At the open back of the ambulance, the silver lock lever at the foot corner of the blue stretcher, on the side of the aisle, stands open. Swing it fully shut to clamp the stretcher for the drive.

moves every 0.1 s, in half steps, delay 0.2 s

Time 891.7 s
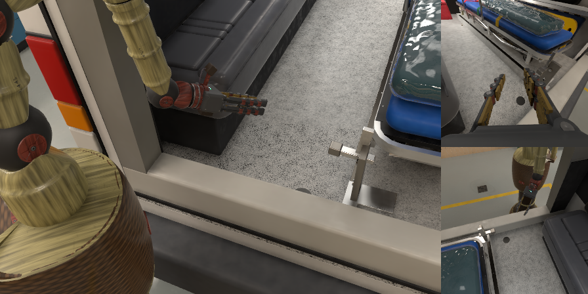C544 R509690480585546525535485407033e433555441

R573576467510540507500
R571576469510540504500
R573576470510540504500
R573576470511540505500
R567570473510536504500
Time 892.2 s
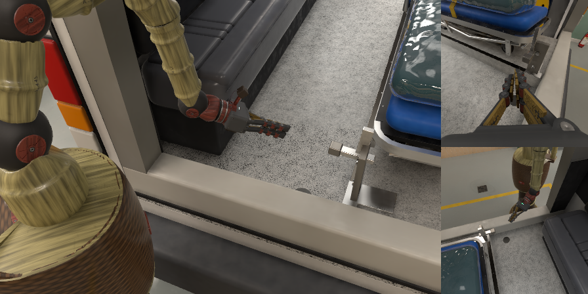C544 R526709474587549501505494400000e446574449

R557558477509532503500
R542542485507522501500
R528526491
R514512494
hold
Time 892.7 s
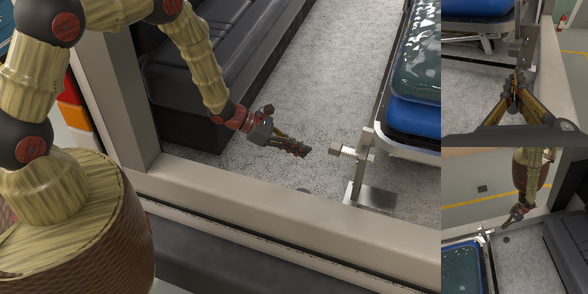C544 R539723469584551484482500402000e455589452

R500496497500500500500
hold
hold
hold
hold
R498494496
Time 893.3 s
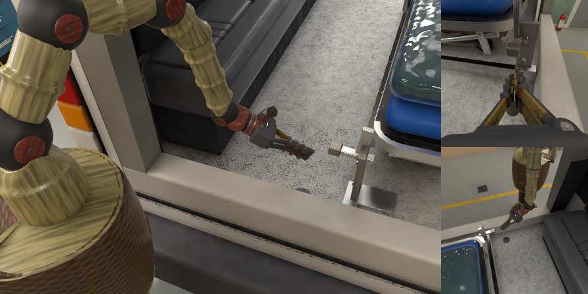C544 R540724469584551484482500402000e456590452

R497494494
hold
hold
hold
R520502500e518514504
R541508498e531522499
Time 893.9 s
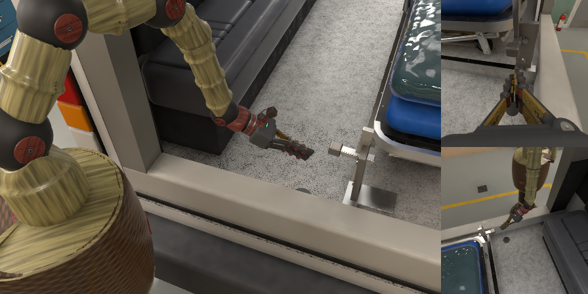C544 R540724468584551484482500402000e456590452

R558510494501498501500
R556504490
R544484492
R524468492
R514446494500500503500
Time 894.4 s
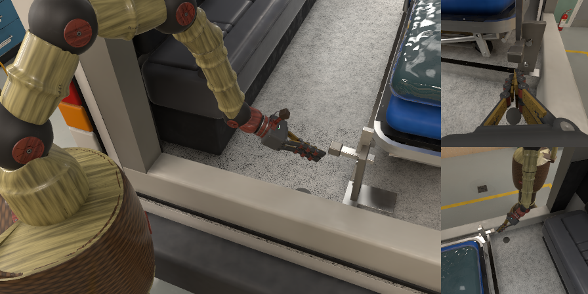C544 R552725468584552485483500402000e462592449

R515424493502500504500
R528410488503500506500
R536412482503500508500
R548420476503500508500
R554430472500500508500
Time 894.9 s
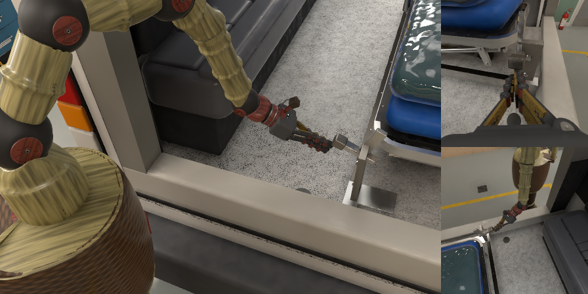C544 R556711466582556486483500401000e462577443

R560442469500500508500
R562454470502500507500
R557468472503500506500
R549478475502500504500
R535488481
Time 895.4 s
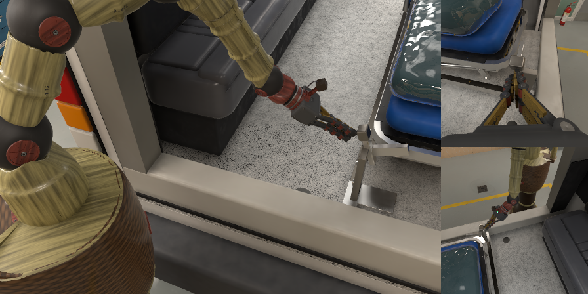C544 R570697460578562487483501401000e466568434

R522494485
R524494487
R522496488
R522496488
hold
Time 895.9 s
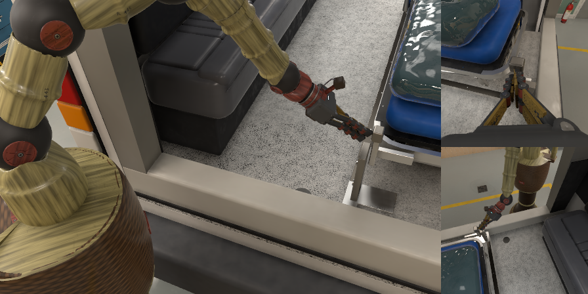C544 R575696457576563487484500401000e469569432

hold
R498488496500502497540
R470480505500502494540
R437458514500502494540
R406438521498500493540
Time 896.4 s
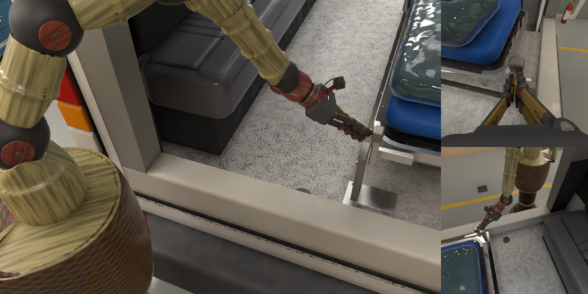C544 R575696457577563487483500401000e467567432

R396422519498500493540
R401426516498500493540
R425436512500502494540
R446456507498502496540
R473474499499502499540
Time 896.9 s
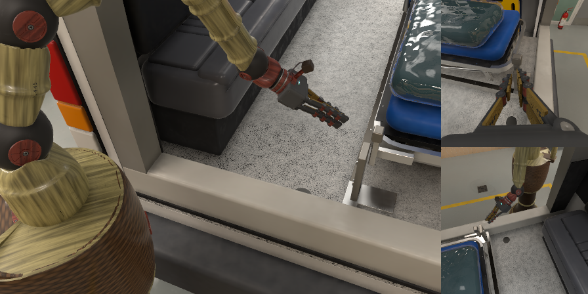C544 R554680462581558487483501401021e451552434

R490490496500500500540
R498496496500500500540
R497498497500500500540
R496496499500500500540
R496496499500500500540
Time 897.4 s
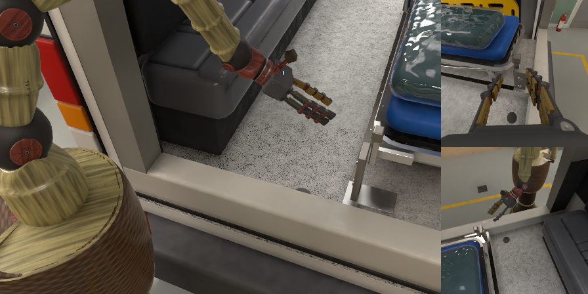C544 R549676462581557486483500402070e448550434

R497496497500500500540
R498496496500500500540
R498496496500500500536
R500496497
hold
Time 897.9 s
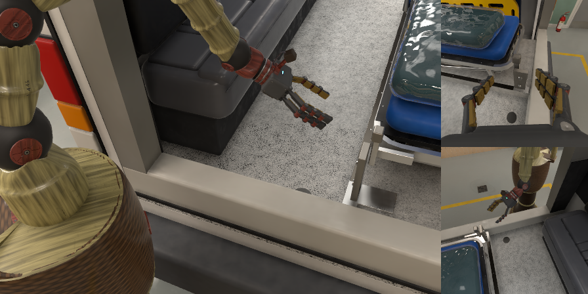C544 R549676462581557486483500402114e447549434

hold
hold
hold
hold
hold
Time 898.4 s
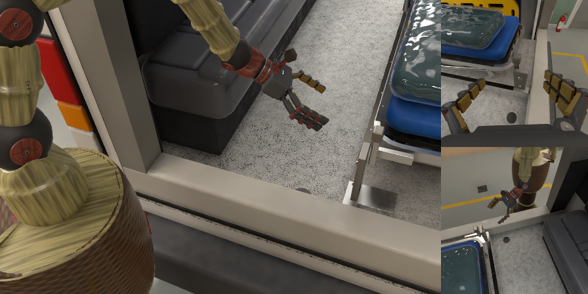C544 R549676463581557486483500402132e448550434

hold
hold
hold
hold
hold
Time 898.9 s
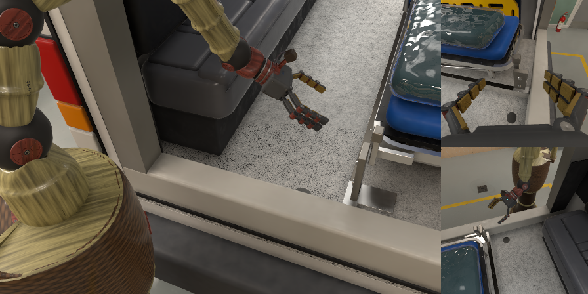C544 R549676463581557486483500402132e448550434

hold
hold
hold
hold
hold
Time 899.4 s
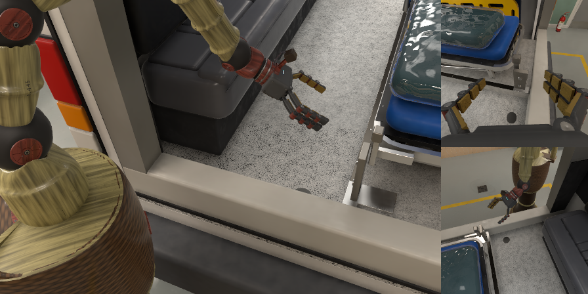C544 R549676463581557486483500402132e448550434

done
